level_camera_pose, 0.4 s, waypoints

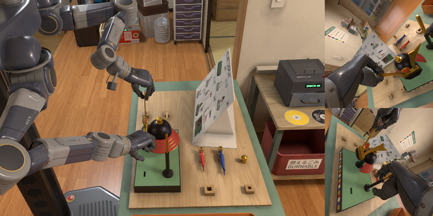R -84 784 716, 31 94 12, 56 -28 78, 32, tips 15 23 124, 24 70 125, 6 70 125, -10 41 66, -21 39 60. L -89 698 935, 8 97 24, -100 8 0, 0, tips 15 -37 125, 24 -51 126, 6 -51 126, -10 -41 60, -21 -40 55. Base. Camera 975, -2 63 78, 100 3 0
R479696429531594512556472578032t500500500i500500500m500500500r500500500l500500500 L478674484508597524400508500000t500500500i500500500m500500500r500500500l500500500 B500500500

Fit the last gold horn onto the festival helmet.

Rr500500499 L477678484510597523400510501000t501485495i499507497m499506497r500498497l500499498
